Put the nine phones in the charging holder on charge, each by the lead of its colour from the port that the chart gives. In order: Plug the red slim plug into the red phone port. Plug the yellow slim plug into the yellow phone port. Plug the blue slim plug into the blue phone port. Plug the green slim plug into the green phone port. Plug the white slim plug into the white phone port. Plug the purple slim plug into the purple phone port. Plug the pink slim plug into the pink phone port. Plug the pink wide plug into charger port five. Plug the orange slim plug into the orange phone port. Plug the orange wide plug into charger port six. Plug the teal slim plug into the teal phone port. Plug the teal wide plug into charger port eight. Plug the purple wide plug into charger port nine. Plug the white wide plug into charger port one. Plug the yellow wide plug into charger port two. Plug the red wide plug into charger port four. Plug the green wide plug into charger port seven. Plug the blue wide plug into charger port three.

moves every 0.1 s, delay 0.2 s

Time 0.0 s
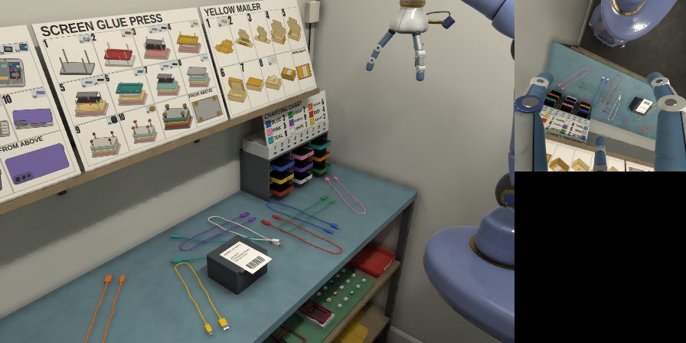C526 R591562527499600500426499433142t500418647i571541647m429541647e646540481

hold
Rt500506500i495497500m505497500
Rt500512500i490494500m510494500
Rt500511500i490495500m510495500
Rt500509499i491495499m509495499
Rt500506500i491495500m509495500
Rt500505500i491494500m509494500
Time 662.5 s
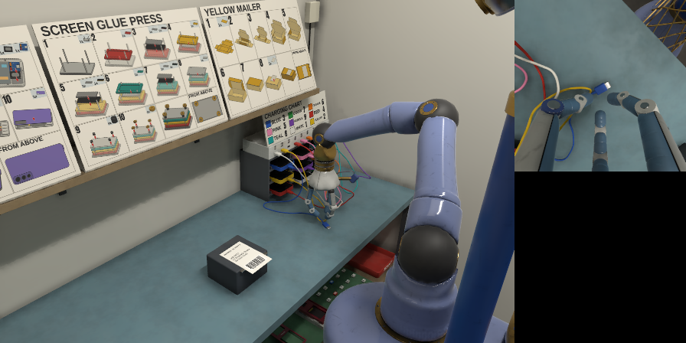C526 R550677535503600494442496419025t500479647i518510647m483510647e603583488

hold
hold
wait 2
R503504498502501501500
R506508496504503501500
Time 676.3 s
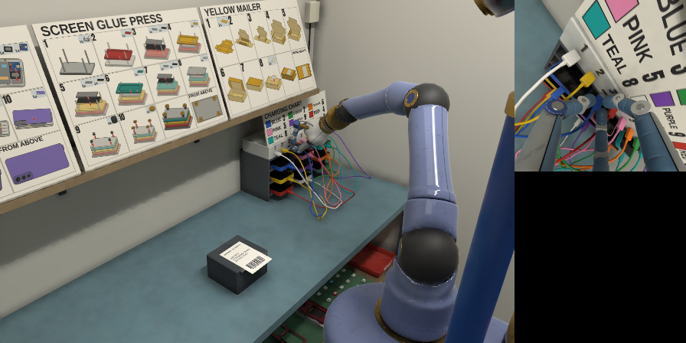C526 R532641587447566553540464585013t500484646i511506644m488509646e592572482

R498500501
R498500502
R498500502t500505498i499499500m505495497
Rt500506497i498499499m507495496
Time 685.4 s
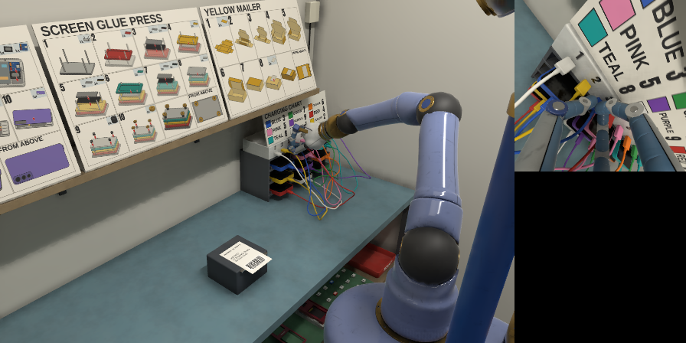C526 R529642589439554558543460581003t500486645i500500638m491510645e602578484

R499501499t500506497i506502503m506491495
R499501500t500499500i513507507m497497500
Rt500493501i517509508m490500502
Rt500492501i513508506m488501502
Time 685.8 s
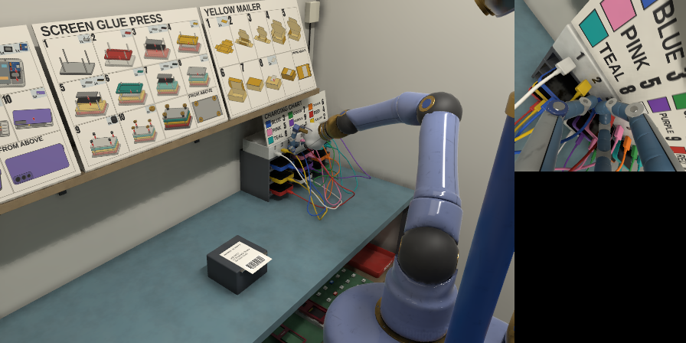C526 R529642588439554558542460581006t500486645i504502641m494512645e602578484

Rt500493501i509505503m488501502
R499501500t500494501i509506503m488500502
Rt500495502i510506504m489499502
Ri511507504m491499502
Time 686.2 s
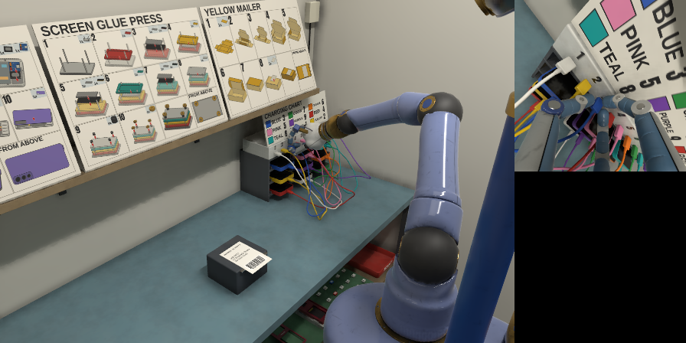C526 R530642588439554558542460581018t500481646i511506644m486511646e603578484

R499501500t500496502i512508505
R500501499i513508505
R501500498i513509505
R502500497i513508505m497501501
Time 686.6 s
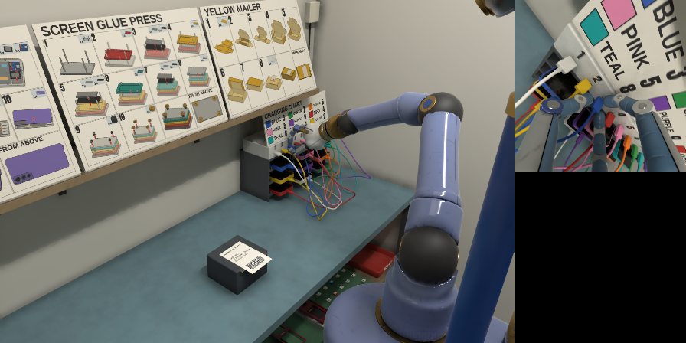C526 R530642588439554558542460581023t500479647i513507644m480510647e603578484

R505500495i512508505m498501501
R507500493m500501500
R508500493t500499500i507504502
R507500494i497498499m502501500
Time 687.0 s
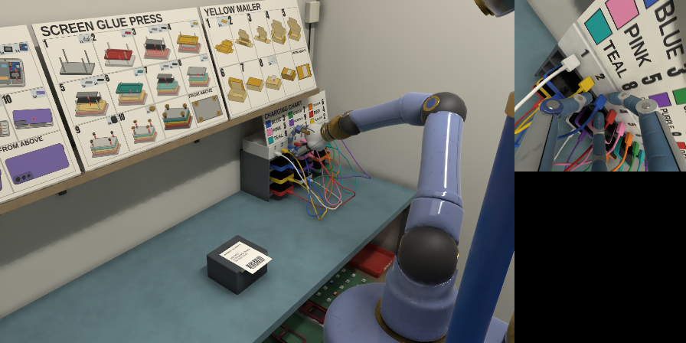C526 R532642586439554558542460581034t500477647i523514649m478510648e606577482

R505500496t500502499i492495497m503500499
R503500497t500503499i492495497m503500499
Ri495496498
Rm502500500
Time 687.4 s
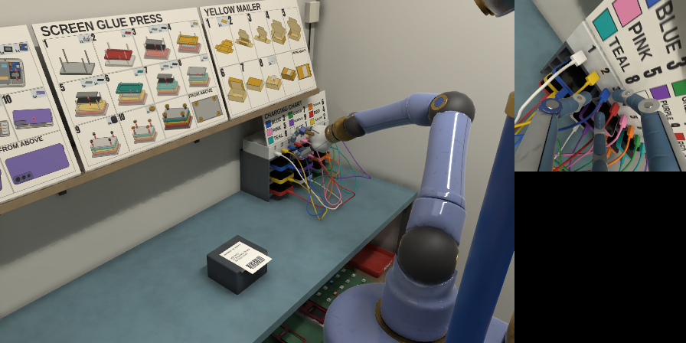C526 R534642584439554558542460581031t500477647i521513648m480511647e608576481

hold
hold
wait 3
R501492499t500505500i496498500m504498500
R500485497500500499500t500503499i495497498m504497498
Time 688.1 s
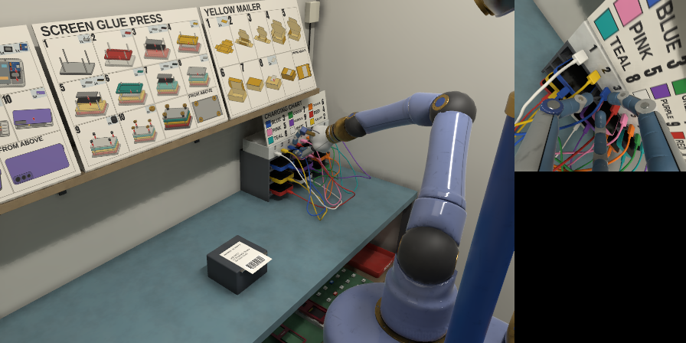C526 R534642584439554558542460581026t500479647i518510647m482510647e608576481

R492486492498498496500t500501500i498499500m502499500
R484492488495497493500t500501499i498499499m502499499
R483501489495497492500t500506498i493496497m506496497
R487509492496497494500t500504501i497498501m503498501
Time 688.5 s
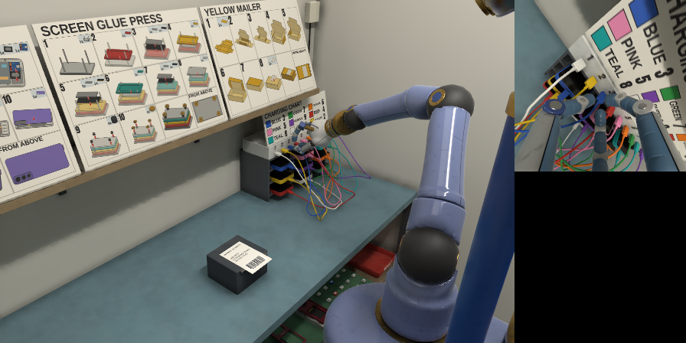C526 R531637581441559555538461584019t500482646i515508646m485509646e601570477

R492513497t500502501i498499501
R496512501499500499500t500502502i499499502m501499502
R497507501t500502499i497499499m503499499
R498502501t500506497i492496496m508496496
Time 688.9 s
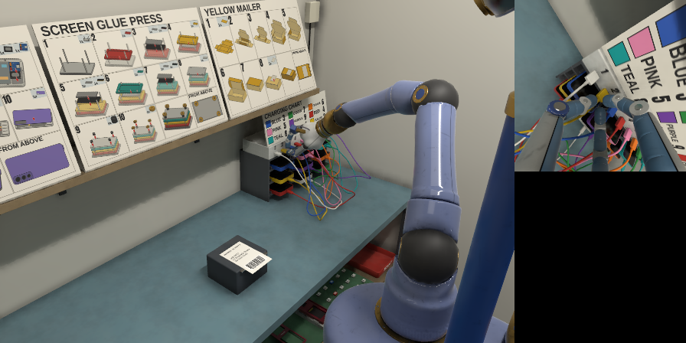C526 R527642579442564551534462586010t500487647i511506647m488507647e596569479

R499500502t500502499i498499499m502499499
R499500502t500504499i495497498m505497498
R497500502
R496500503t500504498m505497497
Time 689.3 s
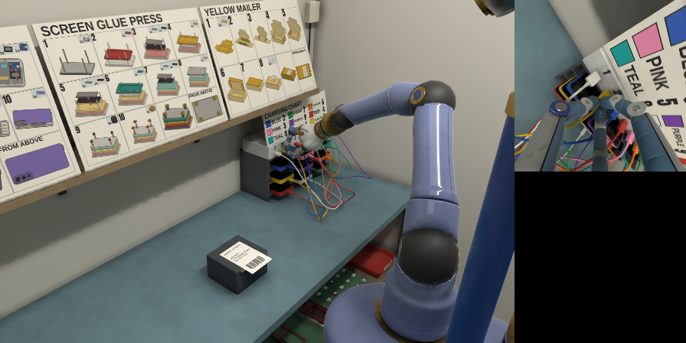C526 R526642579443564551534462586004t500489646i508504645m492505646e595570479

R495500503t500505498i496498498
R495500503
R494501503
R494501503m507498497
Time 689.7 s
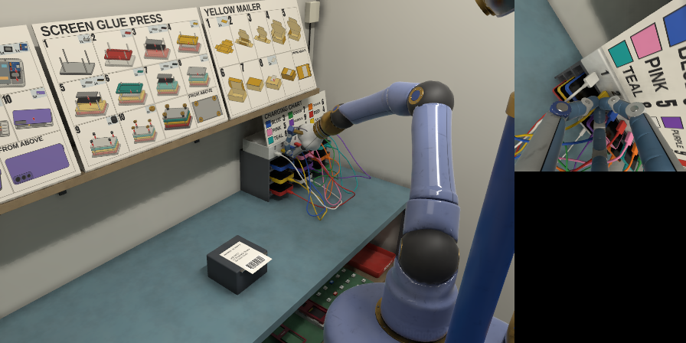C526 R526642580443564551534462586002t500490646i505503644m490504645e594570480

R494500503
hold
hold
R494501503
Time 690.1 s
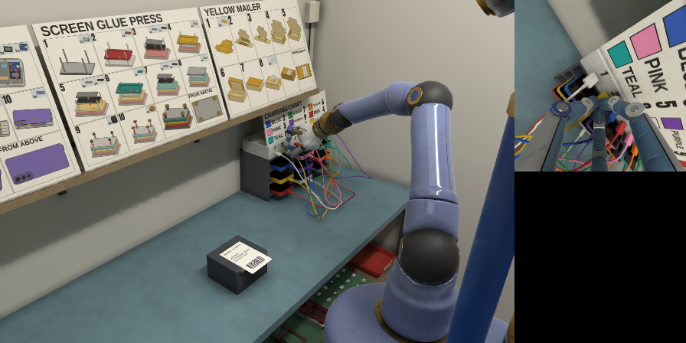C526 R526642580443565551534462586002t500490646i505503644m490504645e593570480

hold
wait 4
R493500504
hold
hold
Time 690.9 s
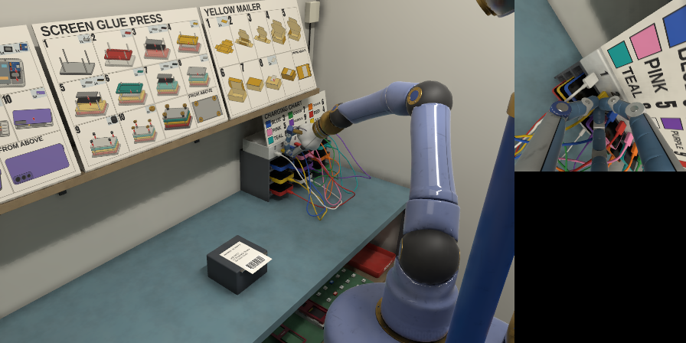C526 R526642580443565551534462586002t500490646i505503644m490503646e593570480

hold
R496501501
R499500500t500504499i499499500m506499498
R499500500t500501499i502501500m504500498
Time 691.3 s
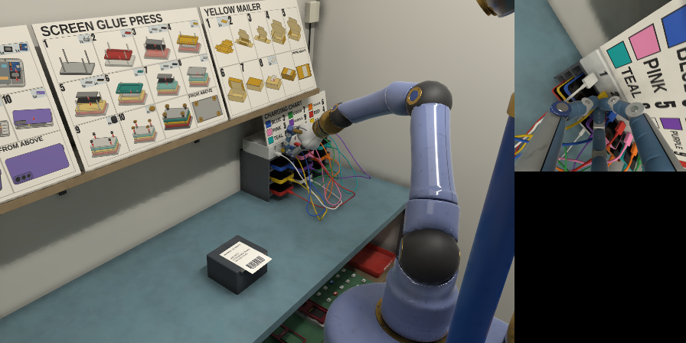C526 R526642580443565551534462586002t500490646i505503644m490504646e593570480

R499500500t500495500i507504502m498502500
Rt500492501i510505502m495504501
Rt500492501i509505502m494504501
Rm494504501
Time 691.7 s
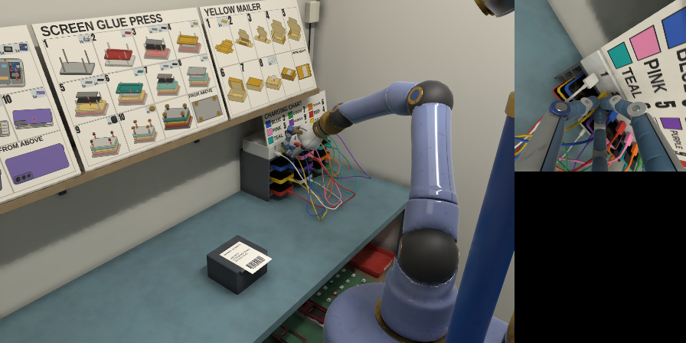C526 R525642580443564551534462586010t500486646i510506646m489506646e594570480

hold
Rm497503500
Rm497502501
hold
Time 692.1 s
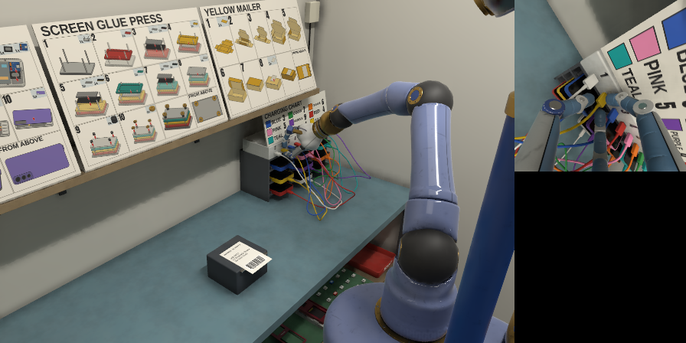C526 R525642580443564551534462586021t500481646i516509647m484509646e594570480

R501500499m498501501
R504500497
R506500495
R507500494
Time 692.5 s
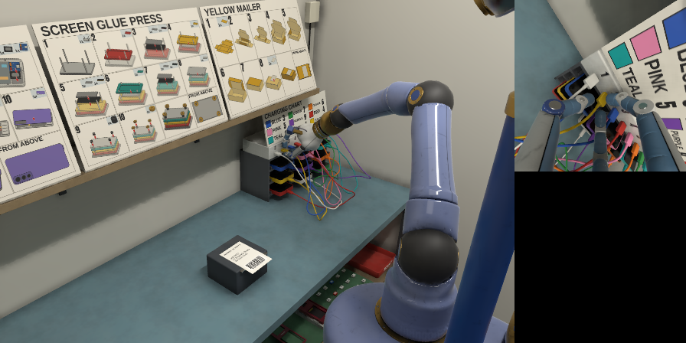C526 R526642579443564551534462586022t500481646i516509647m483510647e595570479

R507500494m499500500
R504499496
Rm501499500
hold
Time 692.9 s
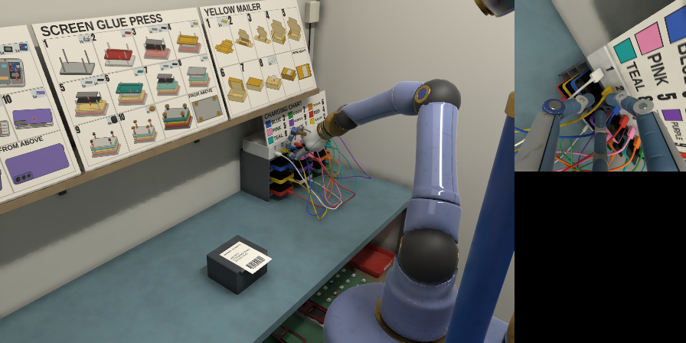C526 R529642577443564551534462586022t500481646i516509647m483510647e597568477

hold
Rm501499500
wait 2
R504493497
R509484493
R518478487
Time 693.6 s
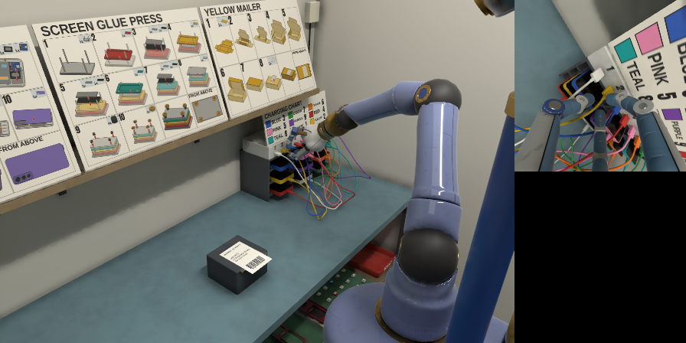C526 R529642577443564551534462586021t500481646i516509647m484509647e597568477

R527477485t500497500i503501500m497502500
R534480489t500492500i508504500m493505500
R537485494t500487500i512507500m488507500
R539489502501499501500t500484500i514509500m485508500
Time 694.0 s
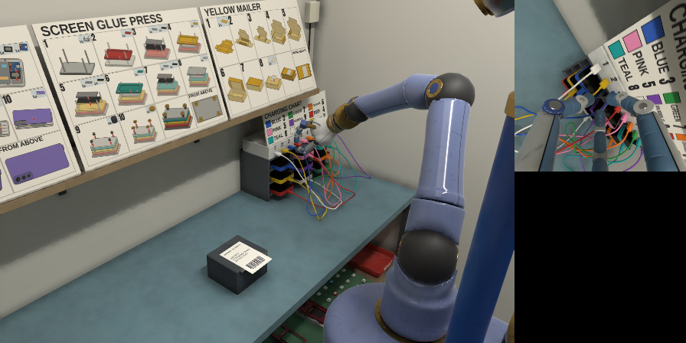C526 R538632572443564551534462586024t500480646i517510647m483510647e603562467

R540493508t500483500i515509500m484509500e524507497
R537496510500500501500t500486500i513507500m487507500
R530497508501500501500t500492500
R522497506501500501500
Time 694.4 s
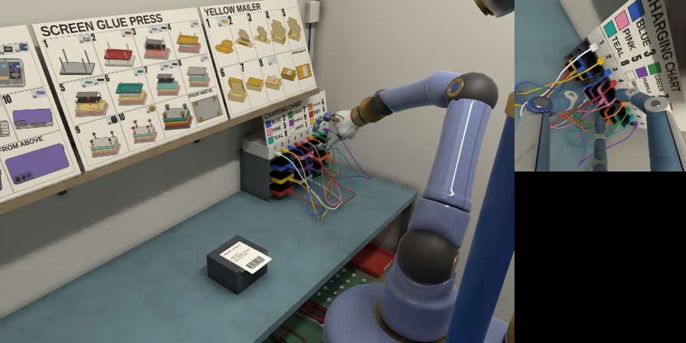C526 R556628573442563552534461586063t500460647i533519647m466519647e612563465

R516498505
R508499503
hold
hold
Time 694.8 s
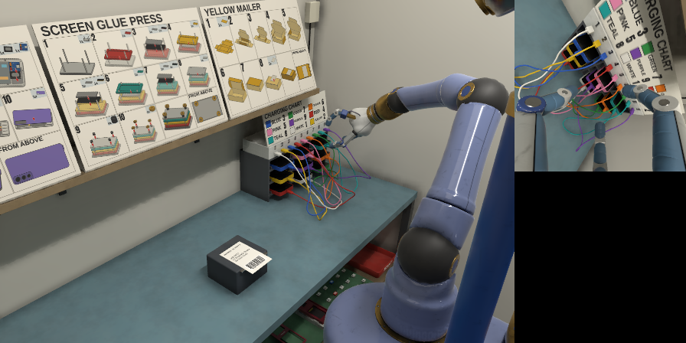C526 R565627575441562552534461585074t500455647i539522647m461522647e615565465

hold
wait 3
R495502503t500506500i495498500m505497500
R490504506t500511500i490495500m510495500
R484506510t500512500i489494500m511494500
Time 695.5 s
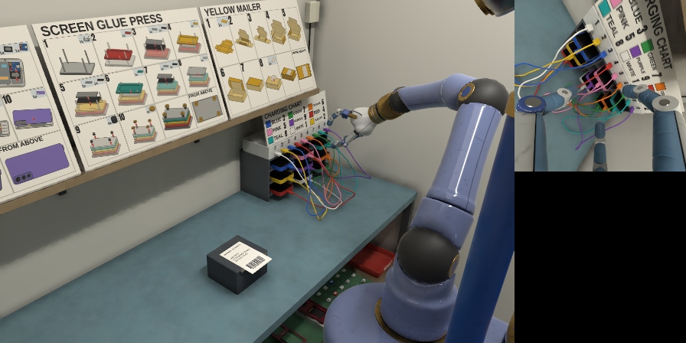C526 R564627576441562552534461585073t500456647i539522647m461522647e615565465

R482506511t500512500i490494500m511494500
R481507512t500512500i489494500m511494500
R480507512t500512500i490494500m511494500
R480507512t500512500i489494500m511494500
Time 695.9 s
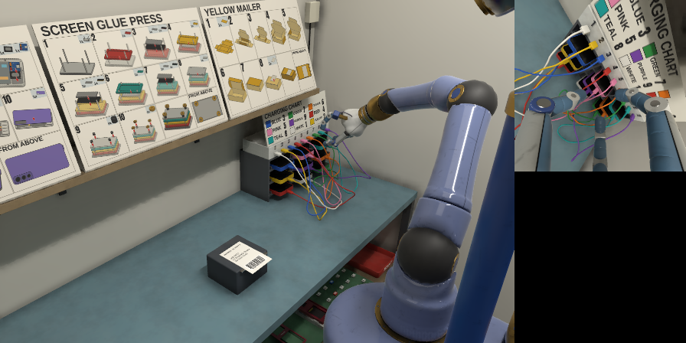C526 R557630580441562552534461586042t500472647i526515647m475515647e611568471

R481507512t500502499i497498499m504498499
R482507512t500506498i492495497m508495497
R481508512t500503500i496498500m503498500
R483510512t500503500i496498499m504498499
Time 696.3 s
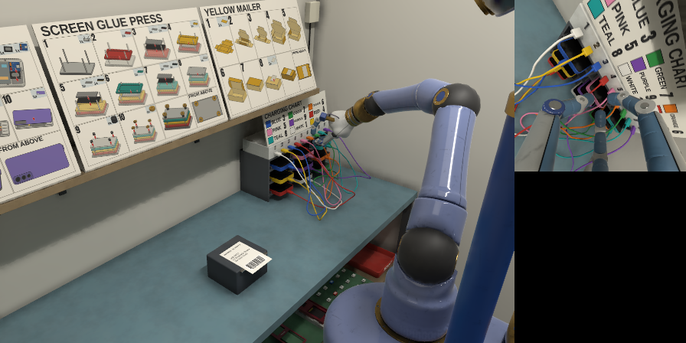C526 R548634586441562552534461586022t500481646i517510646m484509646e606572478

R485513511t500506498i493496497m508496496
R488514509t500500501i500499500m501500500
R491513507t500503499i497498499m503498499
R494510505t500497502i503502503m495502503
